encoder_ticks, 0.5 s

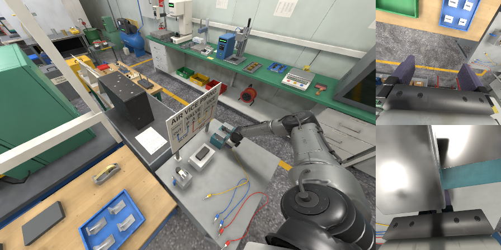R joints 31 77 -83 77 88 -29 1, 325 -620 902, 15 0 -99, 0 -100 0, 12. L joints 100 68 -77 121 105 -107 56, 403 331 1397, 0 0 -100, 0 -100 0, 94. Torso joints 572. Base. Camera 213 -56 1717, 44 -47 -77, -73 -69 0
2400,2923,1098,2930,3049,1719,2056,12,3187,2820,1175,3424,3247,829,2684,94,572,0,0,2048

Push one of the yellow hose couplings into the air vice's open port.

2397,2927,1098,2935,3046,1728,2059,0,3186,2820,1175,3425,3247,829,2685,94,572,0,0,2048
